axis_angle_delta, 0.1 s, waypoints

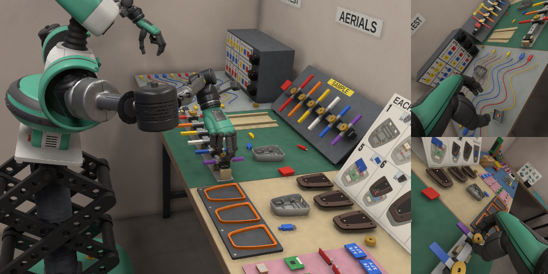R 464 -287 73, 1 0 -100, 23 -97 0, 17, tips 14 32 124, 24 64 125, 6 63 124, -10 42 56, -22 42 51. L 399 499 173, 0 1 -100, -90 43 0, 50, tips 15 -14 125, 24 -79 125, 7 -80 125, -10 -40 66, -21 -39 59. Base. Camera 64 -1384 670, 27 86 -42, 96 -28 4

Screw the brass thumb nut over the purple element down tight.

right position: 0.0 0.0 0.1; rotation: 0.01 0.03 1.00 6.3; gripper: 1.8; thumb: 0.0 -0.1 0.0; index: 0.0 0.1 0.0; middle: 0.0 0.1 0.0; ring: 0.0 -0.1 0.1; little: 0.1 -0.1 0.1
left position: 0.0 0.0 0.1; rotation: -0.49 0.27 -0.83 0.7; gripper: 5.0; thumb: 0.0 0.1 0.0; middle: 0.0 0.0 0.0; ring: 0.0 0.0 0.0; little: 0.0 0.0 0.0
base: 0.0 0.0 0.0
